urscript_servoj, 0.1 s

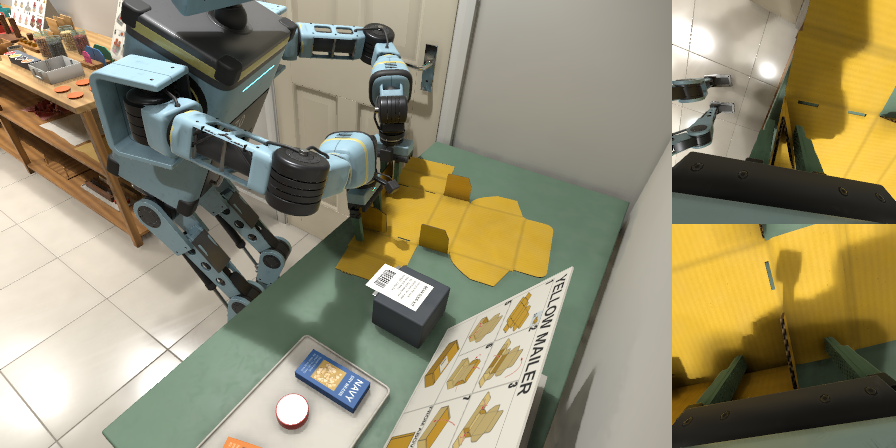R joints 111 19 -107 105 -109 75 -79, 454 -46 16, 15 -3 -99, -17 -99 0, 108. L joints 111 35 -101 108 -102 77 -25, 471 142 40, 5 0 -100, 98 -17 5, 26. Torso joints 403. Base. Camera 626 -886 715, -23 74 -64, 96 29 0
servoj([1.9445, 0.3270, -1.8695, 1.8306, -1.9108, 1.3046, -1.3803]) # right
rq_move(4) # right
servoj([1.9372, 0.6161, -1.7705, 1.8799, -1.7822, 1.3384, -0.4443]) # left
rq_move(194) # left
set_torso([0.403])
set_base([0.000, 0.000, 0.0000])

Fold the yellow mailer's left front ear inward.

servoj([1.9293, 0.3185, -1.8828, 1.8122, -1.9186, 1.2982, -1.3808]) # right
rq_move(1) # right
servoj([1.9510, 0.6075, -1.7519, 1.8393, -1.7459, 1.3489, -0.4843]) # left
rq_move(129) # left
set_base([0.000, 0.000, -0.0003])
